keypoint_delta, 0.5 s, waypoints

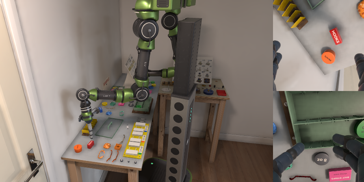R 29 813 1670, 0 100 -3, -18 -2 -98, 50, tips 0 -34 145, 12 33 147, -12 33 147. L -320 749 1069, -20 94 28, 55 34 -77, 126, tips 0 75 145, 12 -74 147, -12 -74 147. Base. Camera 893, 0 42 91, 100 1 0

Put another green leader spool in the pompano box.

R545502710499499509497502500t500500500i500500500m500500500 L499500500 B500500500
